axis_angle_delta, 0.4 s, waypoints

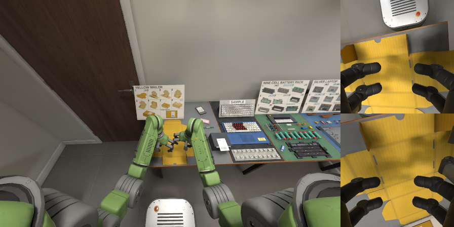R 476 -84 91, 14 19 -97, 17 96 21, 49, tips 18 -32 131, 18 33 131, -18 32 130, -18 -32 130. L 432 32 90, -14 -19 -97, 17 96 -22, 48, tips 18 32 131, 18 -32 131, -18 -32 131, -18 32 131. Base. Camera 110 -1 811, 66 -1 -75, -1 -100 0

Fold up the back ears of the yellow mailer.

right position: 6.5 -6.1 -1.2; rotation: -0.37 0.04 0.93 12.3; gripper: 4.7; thumb: 0.0 0.0 0.0; index: 0.0 -0.1 0.0; middle: 0.0 0.0 0.0; ring: 0.0 0.0 0.0
left position: 7.2 6.1 -1.1; rotation: 0.37 -0.02 0.93 11.7; gripper: 4.8; thumb: 0.0 0.0 0.0; index: 0.0 0.0 0.0; middle: 0.0 0.1 0.0; ring: 0.0 0.0 0.0
base: 0.0 0.0 0.0
